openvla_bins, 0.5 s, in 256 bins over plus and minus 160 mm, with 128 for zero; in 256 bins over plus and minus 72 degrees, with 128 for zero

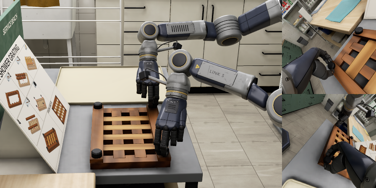R 39 26 1455, -2 91 40, 3 40 -91, 26, tips 15 25 124, 24 67 126, 6 67 126, -10 41 65, -21 39 59. L 64 146 1178, -2 91 41, 28 -39 88, 26, tips 15 -27 124, 24 -67 125, 6 -68 125, -10 -40 66, -22 -39 59. Base. Camera 1545, 2 -91 -41

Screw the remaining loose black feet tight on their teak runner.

129 128 128 128 187 154 23 129 136 126 128 125 127 128 124 126 128 128 125 129 128 125 128 128 128 127 189 155 22 129 123 128 127 131 128 128 131 127 128 128 124 129 127 124 128 128 128
